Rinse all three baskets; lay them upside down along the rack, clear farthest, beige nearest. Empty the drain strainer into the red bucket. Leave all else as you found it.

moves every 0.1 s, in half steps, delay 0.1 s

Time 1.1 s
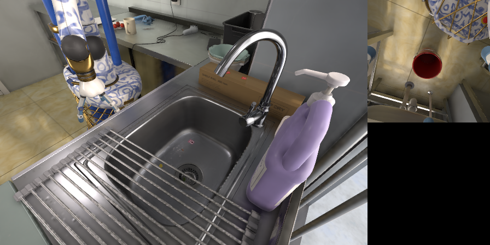C544 R416615387499600500572500569142t500418647i571541647m429541647e402492439

hold
R515474503500502502500t500506500i495497500m505497500
R540436508500506502500t500512500i490494500m510494500
R558410513499514506500t500511500i490494500m510494500
R562406514500524512500t500509499i491495499m509495499
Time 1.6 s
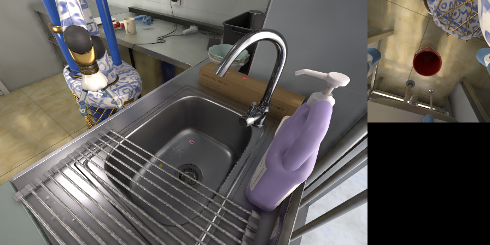C544 R421607388498600500574501567131t500427647i563537647m437537647e399492444

R564404514501532516500t500506500i491495500m509495500
R562404516502534518500t500505500i490495500m510495500
R564402516502534518500t500506500i490494500m510494500
R564404514501534516500t500507500i490494500m510494500
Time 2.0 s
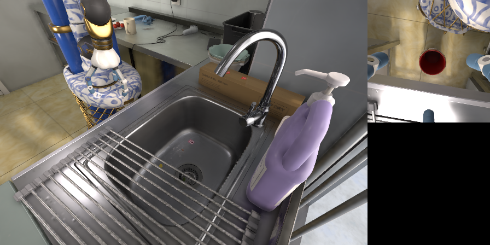C544 R434587391486599501586512549108t500435647i552531647m448530647e397491449

R547430511502526512500t500508500i490494500m510494500
R524466506t500508500i490494500m510494500
R506492501502504502500t500508500i490494500m510494500
Rt500508500i490494500m510494500
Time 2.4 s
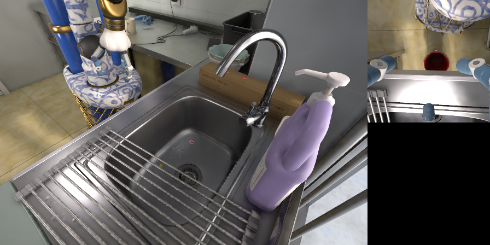C544 R441575392480598504592518536084t500444647i541524647m459524647e400491447

Rt500509500i489494500m511494500
Rt500510500i489494500m511494500
Rt500512500i489494500m511494500
R502500500498502502500t500512500i489494500m511494500
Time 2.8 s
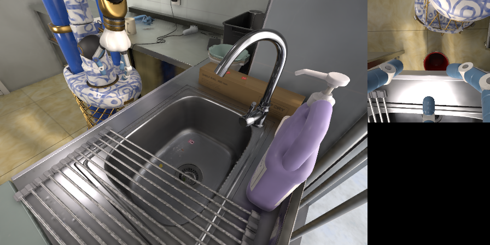C544 R442575392480598504592518536058t500456647i529517647m471517647e400492447

R508502498494506503500t500512500i489493500m511493500
R514502497489512506500t500512500i489493500m511493500
R520504498485518509500t500513500i489494500m511494500
R528504497480522510500t500513500i494497500m506497500
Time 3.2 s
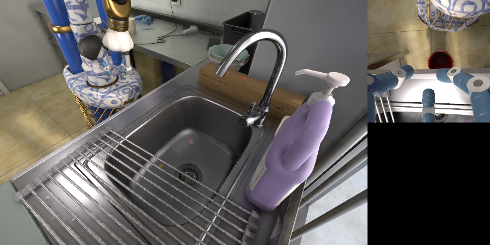C544 R443575392476597500593523529029t500471647i516509647m484509647e401492446

R536506495475526507500t500513500i495497499m505497499
R544506497470530504500t500508499i497498498m503498498
R553506500467534500500t500508496i487492493m513492493e520504480
R562504502464536495500t500503500i499500500m501500500e519504474
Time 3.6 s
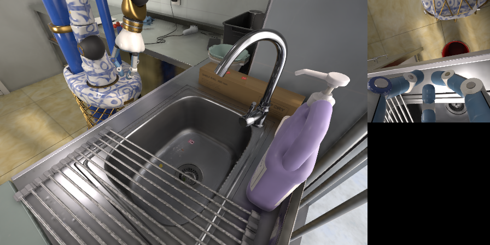C544 R451576391470595487595531505010t500484646i510506646m490506646e406492444

R572502502461540487500t500504499i496498498m504498498e517506470
R582498510461540477500t500509496i489495493m511495493e515506471
R581492517464540470500t500501501i503502502m497502502e509506472
R583482520468540461500t500501500i497499499m503499499e505506473
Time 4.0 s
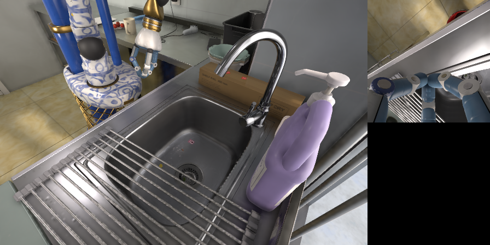C544 R466576391474592470594517472000t500491644i506503644m494502644e410493438

R585476526473540454500t500496502i504503502m496503502e499506474
R581468529478538449500t500499501i503502501m497502501e495504474
R578460532483536446500e491504473
R570454533490534447500e487504476
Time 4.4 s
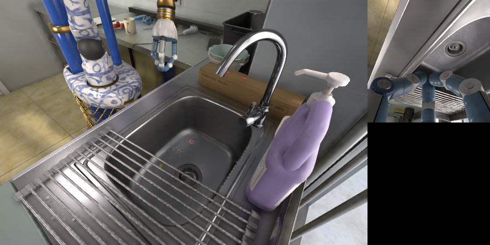C544 R484571396493590457582480446006t500488646i509505646m491505646e410495432

R559450531494532448500e486504480
R550450529497528452500e484504483
R541452524500524457500e485502485
R531458521503518465500e487502488
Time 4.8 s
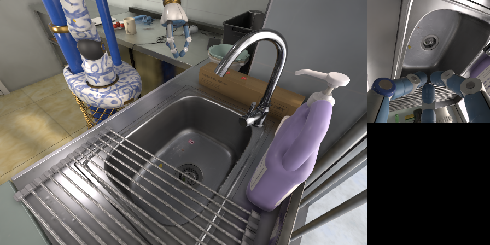C544 R497560402515586452556453432007t500489646i510506646m490505646e408496427

R522468516503514473500e490502490
R512480510501508484500e495502493
hold
hold
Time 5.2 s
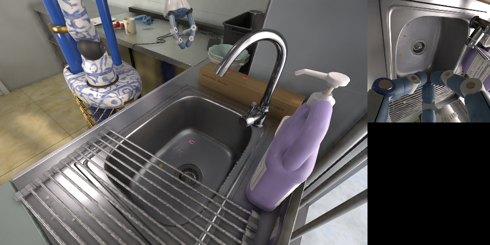C544 R501554405525584451541445427007t500489646i510506646m490505646e405496425

R500500500
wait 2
B501495508
B504484524
B507474540
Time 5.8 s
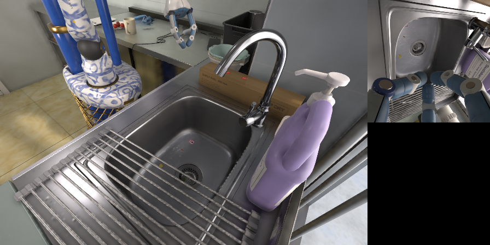C544 R502554406526584452543445428007t500489646i510506646m490505646e405496424

B508470547
B507474541
B504484526
hold
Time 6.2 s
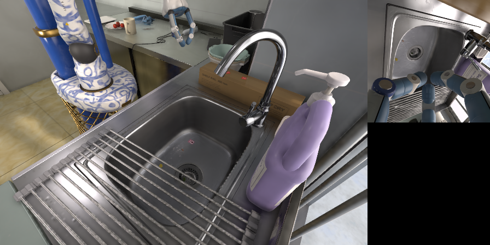C544 R502554409531584455551445433007t500489646i510506646m490505646e404496417

hold
hold
hold
hold
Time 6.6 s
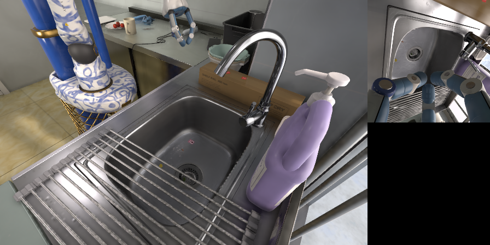C544 R502554410532584455551445434007t500489646i510506646m490505646e404496416

R503500495498498500500
R524504467491488506500
R545510436486478513500e542520463
R558514419483472516500e551530449
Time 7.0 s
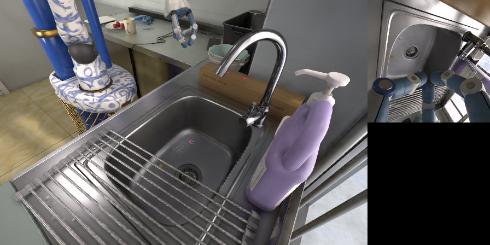C544 R505555405532583454557444439007t500489646i510506646m490505646e405496415

R559514417480470514500e551534449
R559512417478470514500e548536454
R559512415478470514500e547536458
R559512415478470514500e543538461
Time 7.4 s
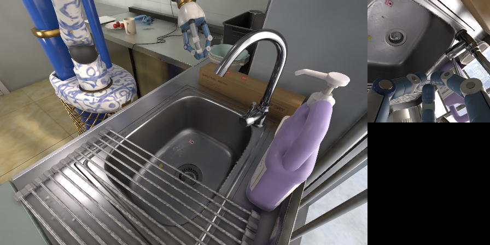C544 R517558388531581450574446460007t500489646i510506646m490506646e416503405

R557512417478470512500e542540465
R557514417478470512500e541540468
R557512417478470514500e541542472
R557512417478470514500e542544473
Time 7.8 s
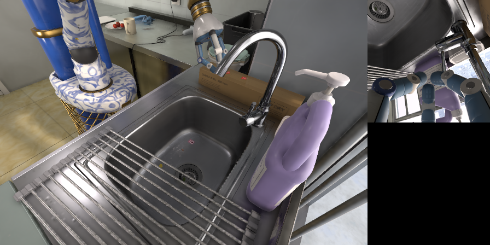C544 R528560373534577446585450481007t500489646i510506646m490506646e426512397

R557512417478472512500e542546477
R557512415478472512500e543548481
R557512417478472512500e544550485
R551510427483480509500e543550492
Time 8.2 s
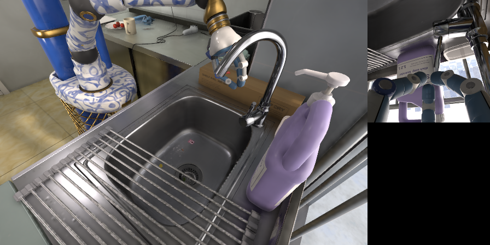C544 R539563356536574443591459506007t500489646i510506646m490506646e435522392

R544510434491488504500
R537514448
R529520462
R523526481
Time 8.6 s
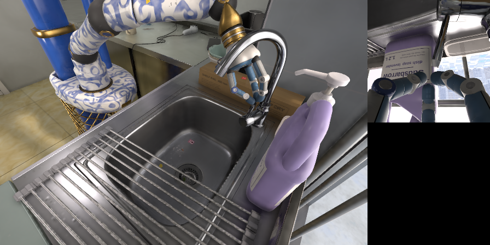C544 R550566342539572442592465518007t500489646i510506646m490506646e445532392

R517534495498500498500
R507534507
R501528516
R491514526
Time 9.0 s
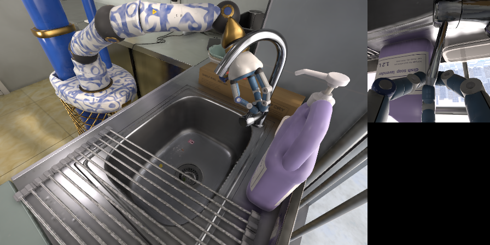C544 R552573341539571441592465518007t500489646i510506646m490506646e448536392

R482504532
R476500535e472474491
R475500538e474476493
R475502538
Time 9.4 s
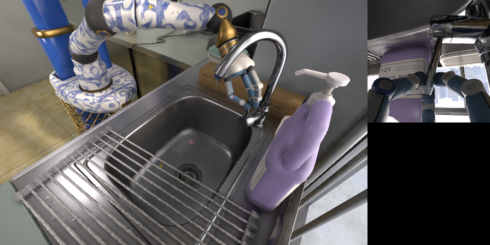C544 R549575348540570441592464519008t500488647i509508646m490506646e444532390

R475506538i501497500
R476510535i501496500
R479514531i500495500
R481516528
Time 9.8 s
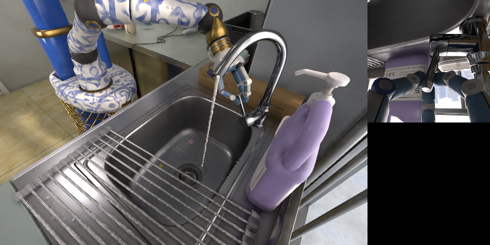C544 R544576355540570441591464519009t500488647i511509647m490506646e439527390

R483514526i500494499
R479490518
R474462515i499494498e476478505
R465444521i498494498e469468508
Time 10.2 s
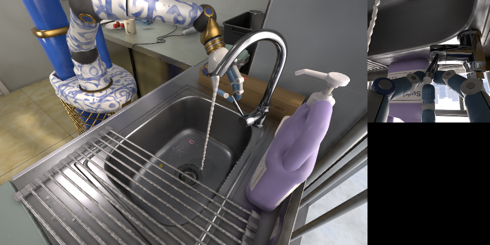C544 R540576360540570441591464519009t500488647i512507648m490506646e436523391

R463446528e465464511
R476464521i499499499
R491486508i500503500
hold
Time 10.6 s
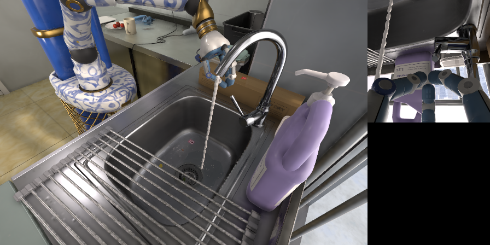C544 R534567365540571441591464519006t500488647i510502646m490506646e429517393

hold
R493490536506504497500t500497500i503503500m497502500
R486480576513506495500t500491500i508505500m493505500
R485478601517508493500t500486500i512508500m488507500
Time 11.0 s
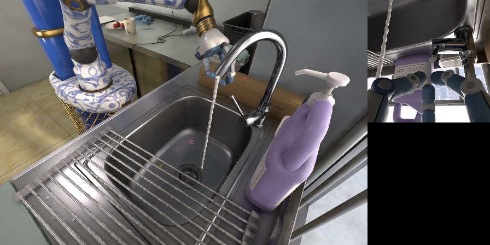C544 R534566369539572442591462516010t500487647i511506646m489506646e429516394

R490484604517508493500t500483500i515509501m485509501e499482527
R493486607519508492500t500485500i514508501m486508501
R491486608519510494500
R491486610519510494500m495503500
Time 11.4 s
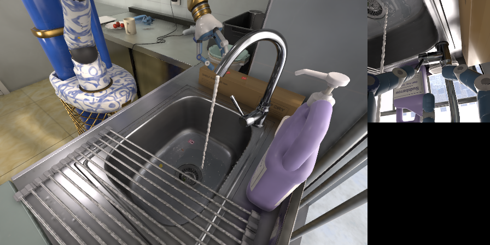C544 R532563391541576449589456506046t500468647i526515647m473515647e428511400

R495490609519510494500e514492530
R498492606519512494500e522498528
R502496604520512496500e528502529
R504500605520514498500e535506534
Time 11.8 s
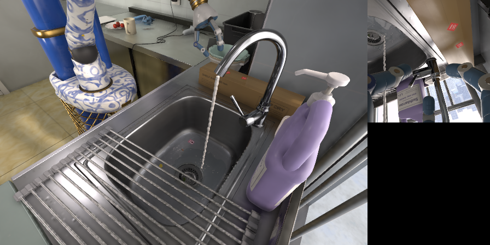C544 R531561414540580456587452492053t500466647i530517647m470517647e431509407

R508502604520516498500e542512537
R513506606522518500500e549518541
R515510605523518502500e554522545
R518514602521520502500e557528550
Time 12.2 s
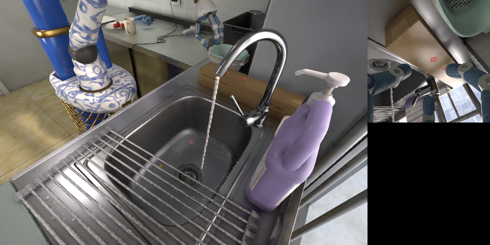C544 R533562436536586464585453474053t500466647i530517647m470517647e440511415

R520516604521520504500e560534556
R524518603523520504500e559540562
R524520601523522504500e554542567
R524520603523522504500e551546574
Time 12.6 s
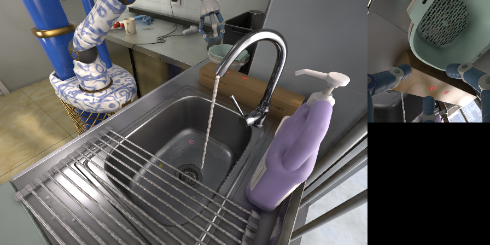C544 R537566458529592473580461455053t500466647i530517647m470517647e452518427

R521518596521520504500
R514512562513512502500
R506504521504504499500
R500498500
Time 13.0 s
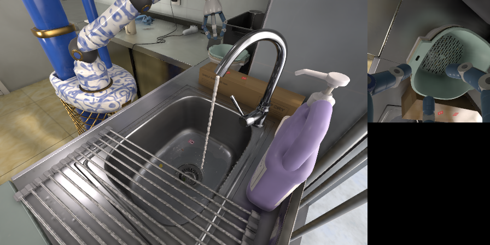C544 R541569475524595480575469441053t500466647i530517647m470517647e461527441

hold
hold
hold
hold
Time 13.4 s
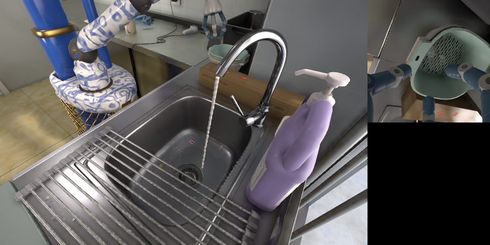C544 R541569474524595481575469441053t500466647i530517647m470517647e460526441

R500500500
hold
hold
hold
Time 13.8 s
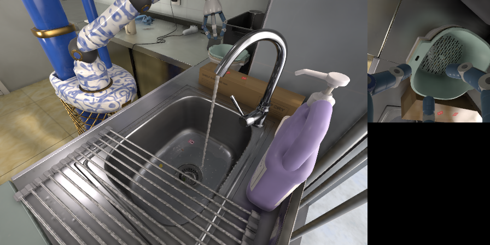C544 R541569474524595481575469442053t500466647i530517647m470517647e460526441

hold
hold
hold
hold
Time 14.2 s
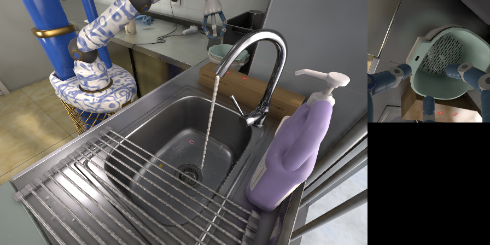C544 R541569474524595481575469442053t500466647i530517647m470517647e460526441

hold
hold
hold
hold
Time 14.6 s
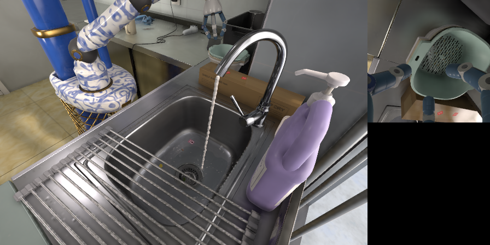C544 R541569474524595481575469442053t500466647i530517647m470517647e460526441

hold
hold
hold
hold
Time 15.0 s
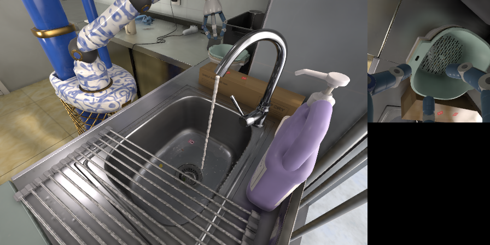C544 R541569474524595481575469442053t500466647i530517647m470517647e460526441

hold
hold
hold
hold
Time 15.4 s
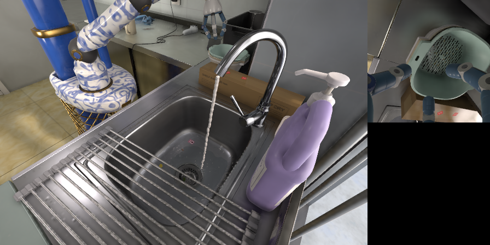C544 R541569474524595481575469442053t500466647i530517647m470517647e460526441

hold
hold
R504528501508500509500t500501500i498499500m502499500
R507556503513500516500t500505500i495497500m505497500
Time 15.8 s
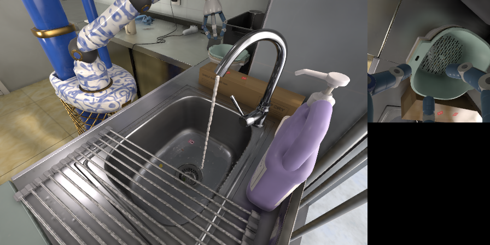C544 R541569474524595481575469441053t500466647i530517647m470517647e460526441

R509562502516500519500
R504546499513500516500t500505500i495497500m505497500
R502530500508500511500t500505500i495497500m505497500
R500520498t500505500i495497500m505497500
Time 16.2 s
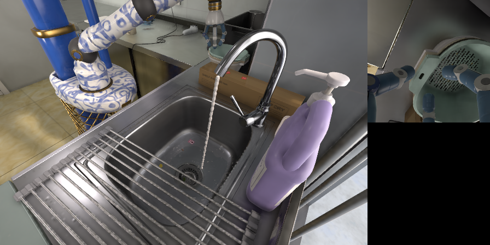C544 R542581475512599491578485439041t500471647i525514647m475514647e465533440

Rt500505500i495497500m505497500
Rt500505500i495497500m505497500
Rt500505500i495497500m505497500
Rt500505500i494497500m505497500
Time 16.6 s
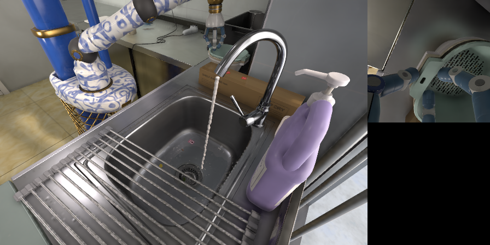C544 R542582475511599491578486439028t500477647i519511647m481511647e466535440

R500500500t500501500i494497500m505497500
Ri494496499m506497499
Rt500499499i494496499m506496499
Ri494496499m506496499
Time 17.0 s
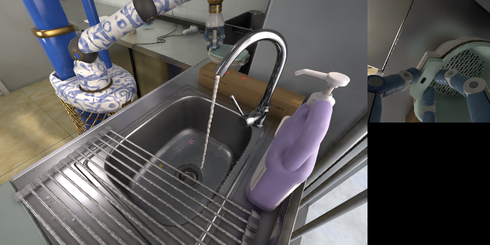C544 R542582475511599491578486439021t500478647i514509648m485509647e466535440

Ri499498499
Ri500499499m505496500
Rt500501500m505496500
hold
